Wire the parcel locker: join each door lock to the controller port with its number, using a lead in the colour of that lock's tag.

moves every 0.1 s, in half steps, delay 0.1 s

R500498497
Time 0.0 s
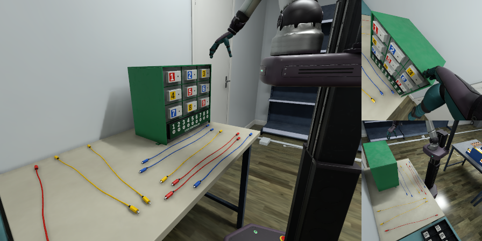C518 R562487534500600500406500535096t515488623i521606624m504606625r487607622l472604602e604396450

Rm500498500
Ri498500500m500481499r500489501l500498501
Ri496500500m500456485r500458494l502476507
Ri495500500m502444462r502436467l506446496
Rm502457456r503447447l507438468
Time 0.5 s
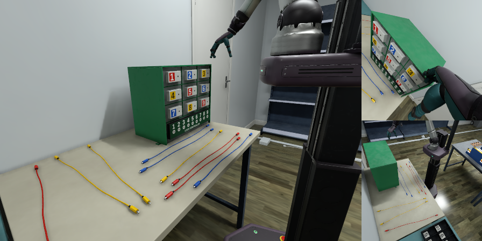C518 R562487534500600500406500535087t515488623i518605624m504574618r487579621l473591608e604396450

Ri498500500m502481467r502475452l504461454
Rl501488464
Rm500499493l501500485
Rm500500496l501500497
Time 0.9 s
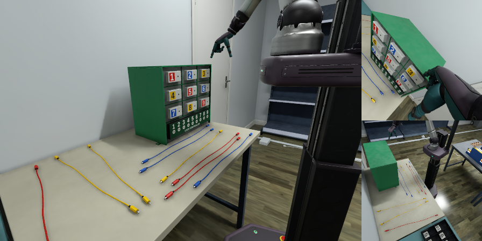C518 R562487534500600500406500535072t515488623i516605624m506544578r490540568l478539564e604396450

Rr500500499l501500498 B500504495
B500516482
Rl500500498 B500531463
Rl500500498 B500545447
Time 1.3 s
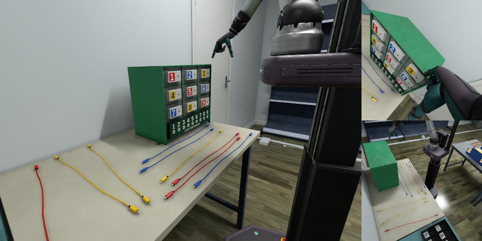C518 R566488533500600499408500538072t515488623i516605624m506544575r490540566l479539562e605396448

B501553437
B501557433
B501555435
B501549442
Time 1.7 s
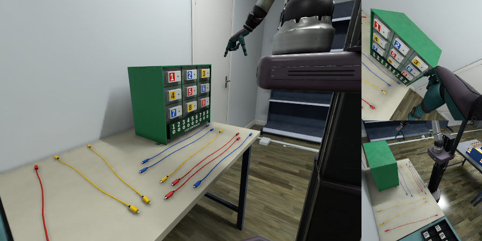C518 R581487516500600500416500554072t515488623i516605624m506544575r490540566l478539560e605395428

B501538455
B500523471
hold
hold
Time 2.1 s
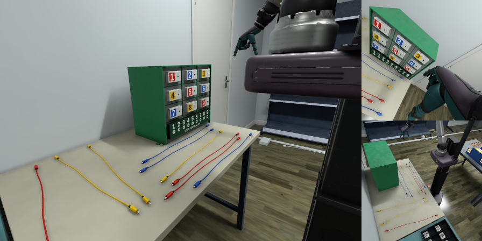C518 R589487505500600500423500564072t515488623i516605624m506544575r490540566l478539560e603396413

hold
hold
hold
hold
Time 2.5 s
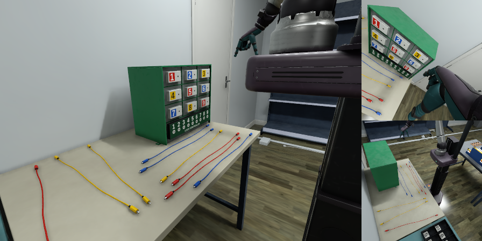C518 R591487507500600500423500564072t515488623i516605624m506544575r490540566l478539560e603396414

hold
hold
hold
R500504497e500506500
R500518497e500520500
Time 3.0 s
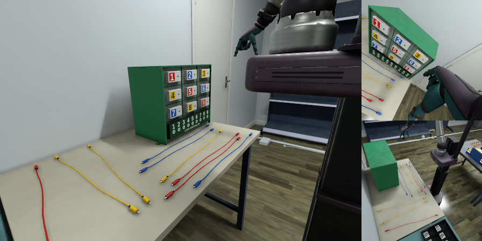C518 R590487506500600500423500564072t515488623i516605624m506544575r490540566l478539560e603396413

R500536497e500538500
R500556497e502552501
R500566497e502560504
R500564497e502560504
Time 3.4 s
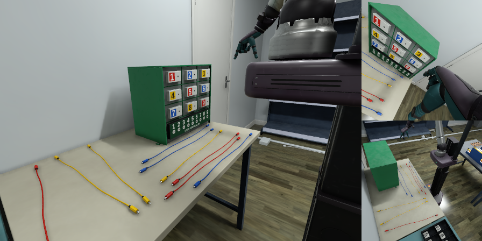C518 R590492506500600500423500564072t515488623i516605624m506544575r490540566l478539560e603401414

R500560497e502558501
R500554497e500556500
R500546497e498554496
R500530497e496540495
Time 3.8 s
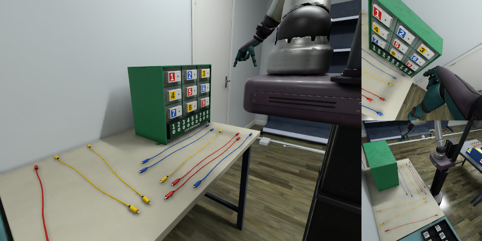C518 R590503506500600500423500564072t515488623i516605624m506544575r490540566l478539560e603410414

hold
hold
hold
hold
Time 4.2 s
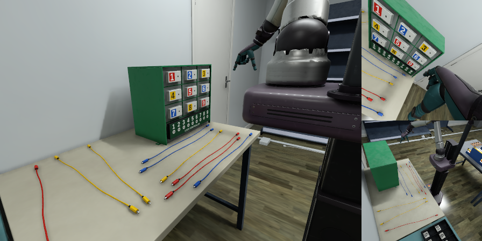C518 R590506506500600500423500564072t515488623i516605624m506544575r490540566l478539560e603415413

R490504500499508504500t500508501i499493501
R480510503497516508500t500512501i499489501
R463516507494528515500t500512501i500488501
R452522512493538520500t500511498i500487493
R439530516491550526500t500511492i500487487
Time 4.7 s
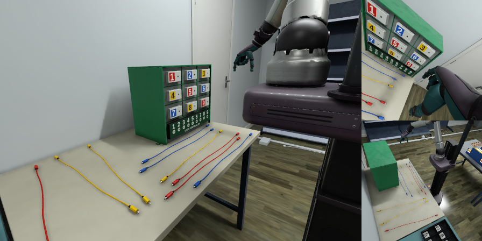C518 R588508507496600499428498569056t515499624i515595625m506544575r490540566l478539560e603415414

R434536519489558529500t501513484i501487483
R434542519487564532500t500510484i501490488
R437544519485566531500t501511489i502490495
R446548517483568530500t501511496i501490499
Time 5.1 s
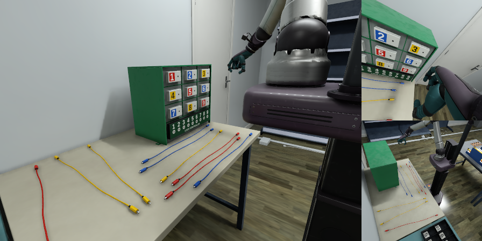C518 R577513510480598496452494587032t516514611i516577609m506544575r490540566l478539560e601416416

R451552517483570527500t501510499i500495500
R459556512483570527500t501509500i501495500
R466560510481572526500t499498499i500497499m500500499l501500499
R473564507481572523500t500505497i502489495m500500497r500501498l501500498
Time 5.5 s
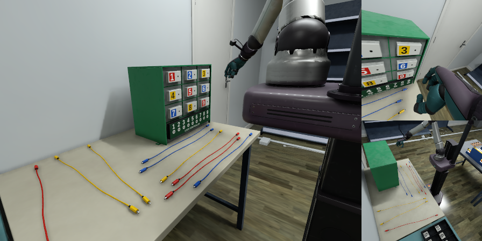C518 R568521513463593498489498599016t517525607i517569608m506544575r490540566l478539560e597418420

R478568504480574520500t500499500i500498500m500499500r500501500l500500499
R481572499480574518500t501502500m500500501
R489574495481574516500i500500502r500500501
R494578488481574513500t501510497i502490496m500500498r500500498l501500499
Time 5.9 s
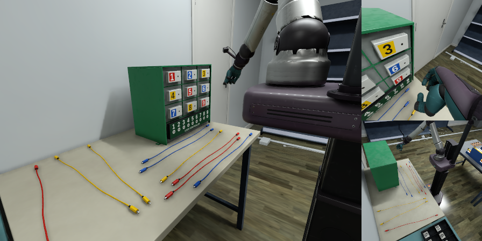C518 R563532515452587506529510595012t517527606i518564607m506543574r490541566l478539559e592420426

R500578483483576510500t500501500i500501500m501500500r500499500l501500501e425524535
R504580478483576507500t500500501m500500501
R508578471485576504500r500500501l500500501
R513578465484574501500
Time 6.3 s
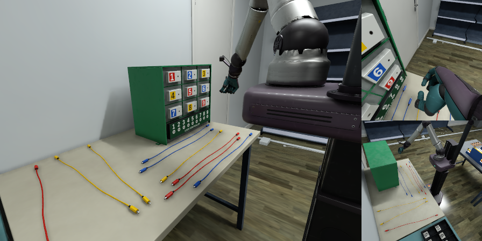C518 R562545514450585518564522573008t518530605i518563607m507543574r490540566l479539560e581424432

R515576459487574498500
R517574453489574495500
R519572447491574491500
R519568442493574490500
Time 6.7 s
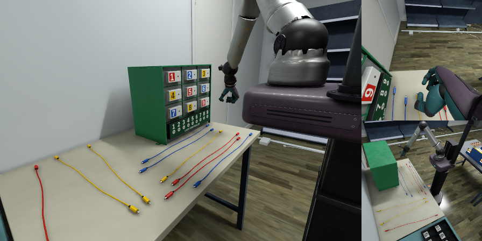C518 R565557509460587530588527539011t518529607i518566607m506543575r490540566l479539560e573430437

R521564436493574485500
R519558430496574482500
R518554424498574479500
R514548419500574476500
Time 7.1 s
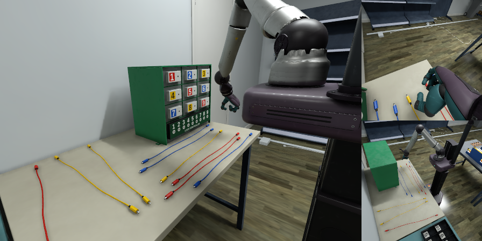C518 R569568500481590539598521498011t518529607i518566607m506544575r490540566l479539560e565438443

R512542415503574472500
R508534414504570471500
R502530418504564471500
R500540428504552474500
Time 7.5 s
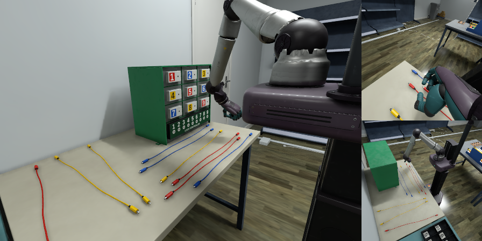C518 R572576487511590542591508459011t518529607i518566607m506544575r490540566l479539560e556447446

R499556443504542478500
R499570460502528484500
R499576477501516491500
R501566488
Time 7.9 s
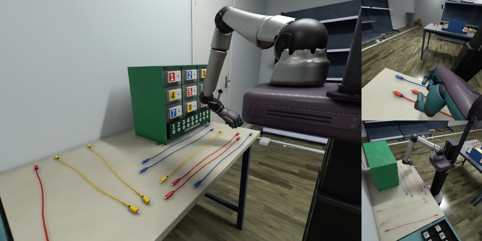C518 R573584477533586538577498437011t518529607i518566607m506544575r490540566l479539560e549459450

R502552494
R502530497
R501514498
R501504498500500500500
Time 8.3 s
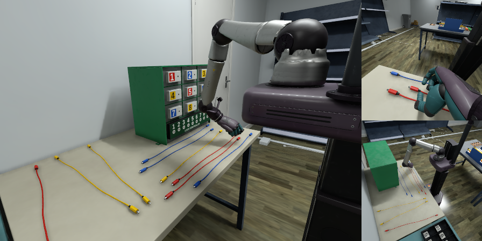C518 R573593475536586537575496434011t518529607i518566607m506544575r490540566l479539560e547468452

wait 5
R501498498
hold
hold
R512508501
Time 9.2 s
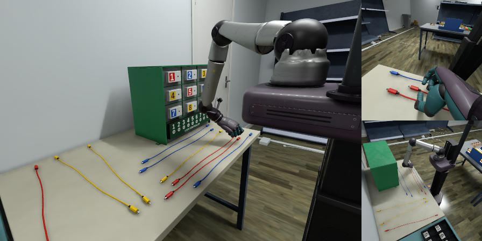C518 R573594475536586537575496434011t518529607i518566607m506544575r490540566l479539560e547469452

R523520502500498500500
R535532506
R537538507500496500500
R529540504
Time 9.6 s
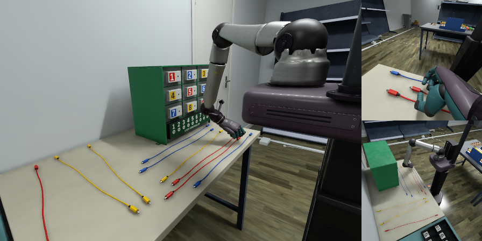C518 R576597476536586537576496435011t518529607i518566607m506543575r490540566l479539560e547471453

R520538502
R510532500
R506526499
R501520498
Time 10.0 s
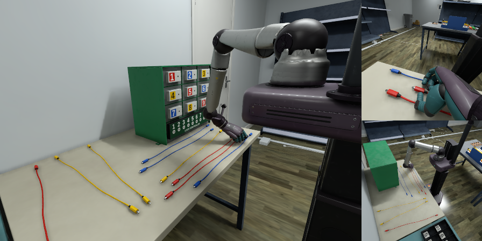C518 R579603476536586537576496436011t518529607i518566607m506544575r490540566l479539560e549476454

R501516498
hold
Rt499504501i500495500
hold
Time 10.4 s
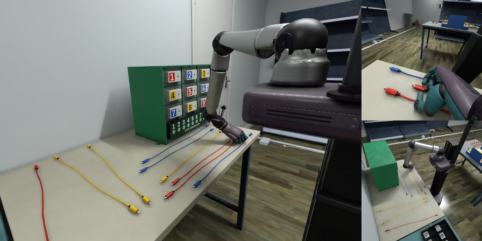C518 R579605477536585538577497436010t519529605i518566607m506543575r490540566l479539560e548478454

hold
Rt498503501i500495501
hold
Ri501495500
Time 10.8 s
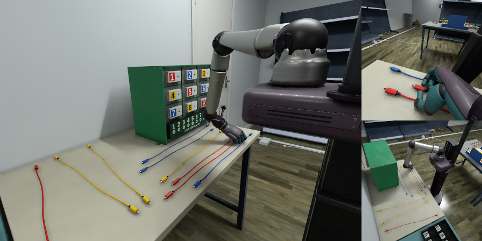C518 R579605477536585538577496436005t519532606i518561608m506543575r490540566l479539560e548478454

Rt498497500i501495500
R501510498i500495500
Rt498501500i500498499m500500499
Rt499506499i501496498m500500497r500500498l500500498
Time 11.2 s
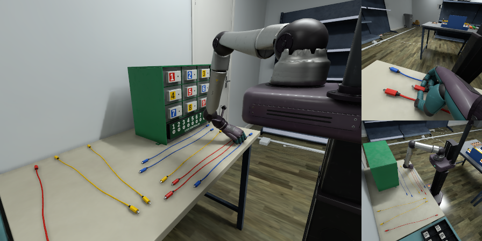C518 R580605476536585537576496436004t519531605i519557608m506543575r490540566l479539560e549479454

Rt499510497i501493496r500500497l501500497
Rt499509497i501492496m500500497
Rt499508497m500500497r500500497l501501497
Rm500500497r500500497
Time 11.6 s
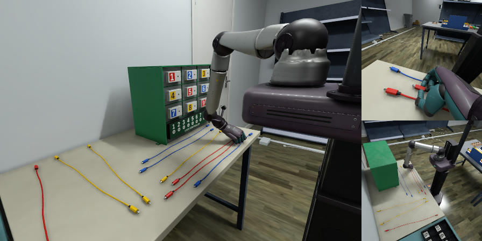C518 R579605477536586537576496436001t519534605i519557607m506544571r490540563l479539557e548479454

Ri502492496m500500497l500500498
Rt500508497m500500497r500500497l500500498
hold
Rt499508497i501491496m500500497r500501497l500501498
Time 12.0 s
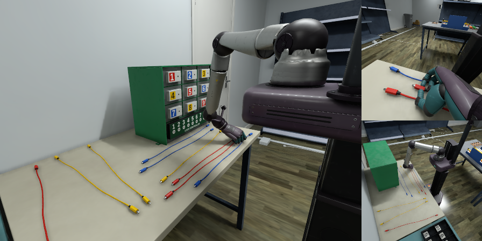C518 R579605477536586537576496436001t520535605i520557607m506544567r490540560l479540554e548479454

hold
Rm500500497r500501498l500501498
hold
hold
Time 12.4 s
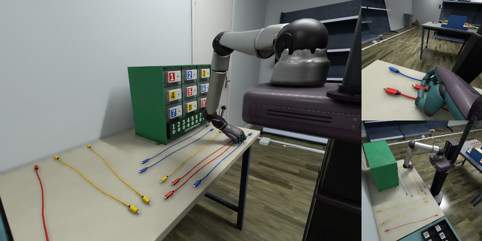C518 R579605477536586537576496436001t520535605i519557607m506544564r490541557l478541552e548479454

R502494497m500501499r500501499l500501499
R501482498
R498466499
R493452503i501492496r499502499
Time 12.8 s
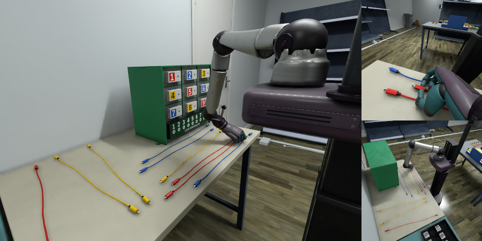C518 R579604477536586537576496436001t519535605i519557608m506544563r490542556l478542551e549478454

R484434506502496501500t499505499i500494498
R471422506500490500500t499504499i500495498
R450424494500472500500t500504499
R430436474500452500500t501504498r500500501
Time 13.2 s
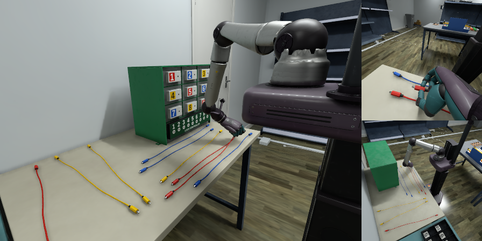C518 R576593478534586539578497438002t517534606i518557608m506545563r490543556l478542551e549469453

R418454456500436500500
R414466445500426500500
R413476442500422500500e402462424
R412480441500422500500
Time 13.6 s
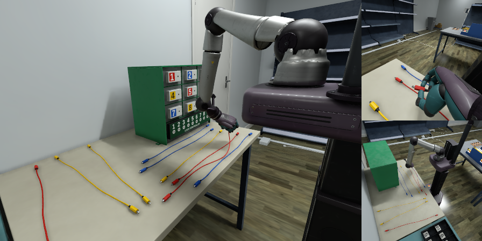C518 R563586472519586548595496469002t518534606i518557608m506545563r490543557l478542551e538459445

R408484443500422500500
R401488449500422500500
R394496456500422500500
R385504461500422500500
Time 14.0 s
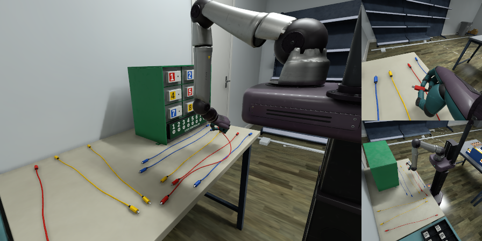C518 R546583464497586551599496512002t518534606i518557608m506545563r490543557l478542551e523454432

R373512470500422500500
R366518477500424500500
R367522490499432502500
R374522500499442502500t500505498i501494497
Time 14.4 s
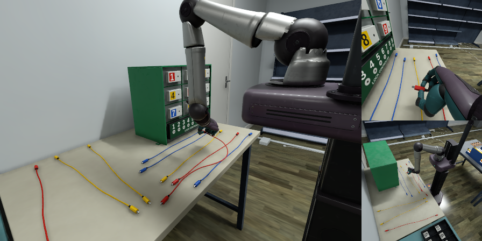C518 R525585459476586545585496553002t518534606i518557608m506545563r490543557l478542551e513456421

R388518515499456502500t500506497i501493496r500500499
R401516527502468501500t501507497
R416512538502482501500t501508496i502492495
R430510543502490501500t500505498i501495497
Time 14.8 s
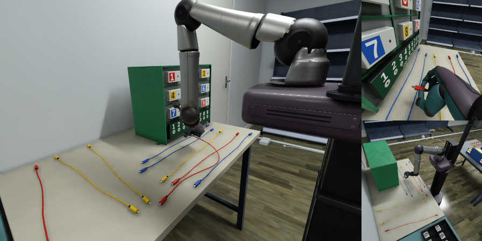C518 R506589461465586538570496572001t518534606i518557608m506545563r490543556l478542551e509459417

R445506539t500504498
R462504532
R478500521
Ri501495498l501499501
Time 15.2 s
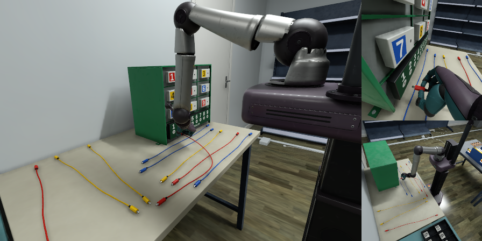C518 R497590467464586537567496574002t517534606i518557608m506545563r490543556l478542551e508462418

hold
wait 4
R504500501
hold
hold
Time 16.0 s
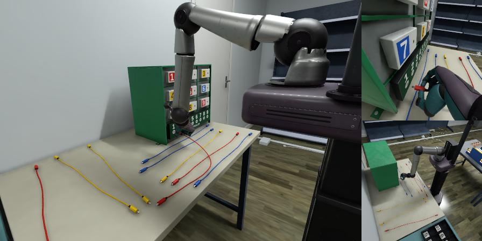C518 R496590468464586537567496574002t517534606i519557608m506545563r490543556l478541551e508462418

hold
R497498508
R489498515
R487498518
R488500516
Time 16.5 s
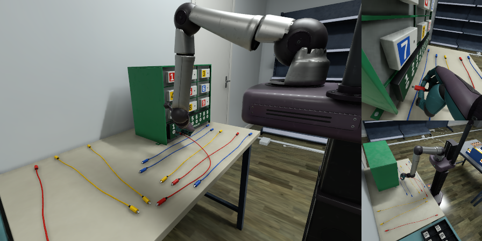C518 R495590469464586537567496574002t517534606i519557608m506545563r490543556l478541551e508462419

R489500512
R491498509
R491498506
R492496504
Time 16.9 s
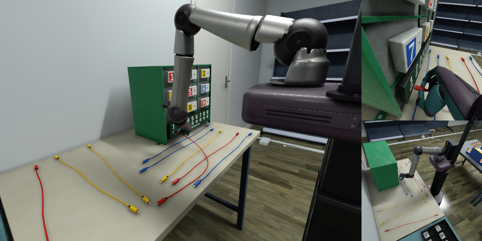C518 R493590471464586537567496574002t517534606i519557608m506545563r490543556l478541551e508463419

Rt501505498i501494497
Rt502506497i501493496
Rt502507497i501492496l500501500
Rt503508496i502492495
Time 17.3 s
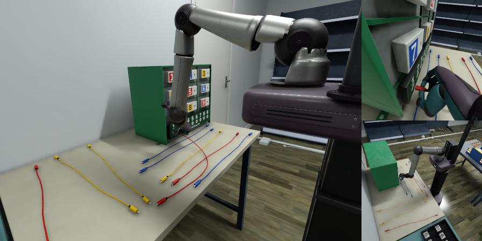C518 R492590472464586537568496574001t516534606i518557608m506545563r490543556l478541551e508463419

Rt503509496i502491495
R498498503
Rt503515492i503486491r500500501l501499500
Rt504521487i504480486
